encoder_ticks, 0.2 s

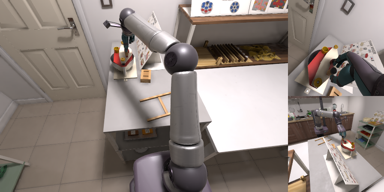R joints 0 48 36 46 -39 57 30, 752 174 204, -1 7 -100, 100 0 -1, 32, tips 16 23 124, 23 70 126, 6 70 125, -10 40 66, -22 39 59. Torso joints 615. Base. Camera 18 146 634, 62 -7 -78, -11 -99 0
2052,2595,2454,2575,1602,2699,2387,32,16,23,124,23,70,126,6,70,125,-10,40,66,-22,39,59,615,0,0,2048

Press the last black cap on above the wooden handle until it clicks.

2050,2573,2460,2550,1615,2741,2370,49,15,14,124,23,79,126,6,79,125,-10,40,66,-22,39,60,615,0,0,2048
